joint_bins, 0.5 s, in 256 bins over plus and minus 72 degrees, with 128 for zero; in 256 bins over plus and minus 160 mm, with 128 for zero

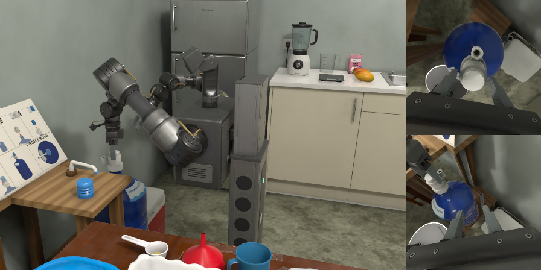R joints 108 67 -94 126 -51 7 -79, 506 -250 852, 40 58 -71, 83 -56 0, 41. L joints 129 -8 -129 95 -42 35 -144, 492 -11 796, 0 0 -100, 36 -93 0, 67. Torso joints 485. Base. Camera -359 1429 1458, 28 -90 -33, -96 -29 1

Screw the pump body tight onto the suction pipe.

128 128 128 128 128 128 128 94 118 133 145 125 105 121 224 155 128 128 128 128
